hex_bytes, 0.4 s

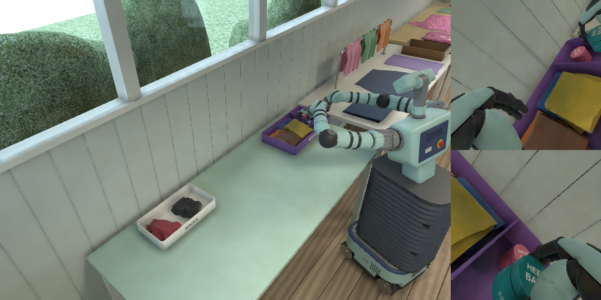R 559 1174 1973, -9 99 8, -75 -13 65, 47, tips 13 10 104, 18 70 105, 3 70 105. L 424 1076 1721, -6 99 13, 48 14 -86, 70, tips 13 2 104, 18 -81 105, 3 -81 105. Base. Camera 1267, -3 59 80, 100 5 0

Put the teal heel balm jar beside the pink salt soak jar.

8007E491480080080099B8008008008008008008008008008008008008008008001E6800800800800800800800800800800800800
